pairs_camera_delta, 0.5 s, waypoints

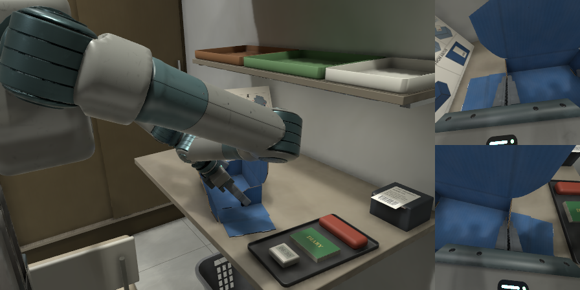R 88 176 1099, 62 64 44, 30 33 -90, 3. L 25 72 1297, 81 46 36, 22 33 -92, 3. Base. Camera 581, -5 -93 -35

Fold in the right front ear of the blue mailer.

R: position x=+1 y=+0 z=+2 rotation rx=-0.2 ry=-0.1 rz=+0.2 grip=+3 | L: position x=+20 y=+39 z=+18 rotation rx=-1.3 ry=-2.4 rz=+5.3 grip=+1 | base forward=+0 left=+0 turn_left=+0.0
